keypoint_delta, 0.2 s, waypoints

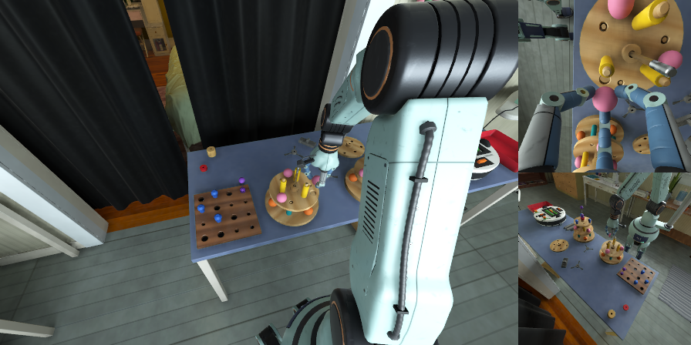R 208 568 479, -1 100 -1, 10 1 100, 33, tips 0 -24 146, 21 13 146, -21 13 146. Base. Camera 745, 0 74 67, 100 0 0

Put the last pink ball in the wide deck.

R499541500503501516500501487t500511496i488492495m513492494 B500500500
